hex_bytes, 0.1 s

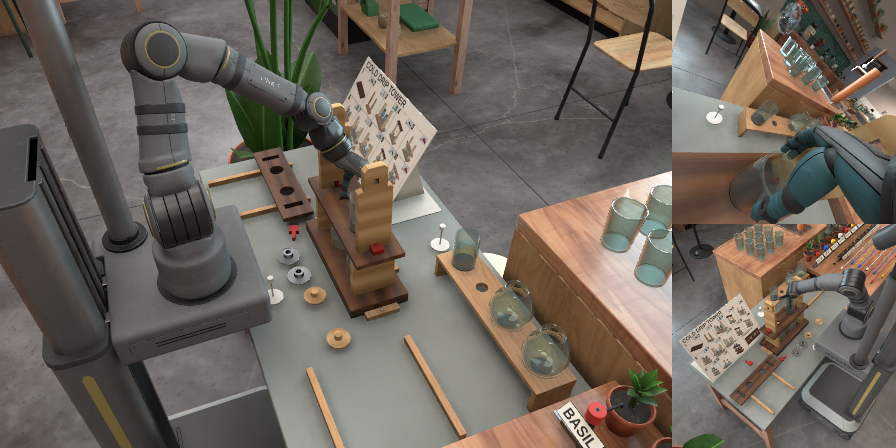R 38 767 928, -1 100 0, 91 1 -42, 66, tips 13 -1 105, 18 78 105, 4 79 105. Base. Camera 1011, -2 67 74, 100 3 0

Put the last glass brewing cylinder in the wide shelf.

82282477D7FD7FE7AC1738017EC80080081E8007FE81B800800800800
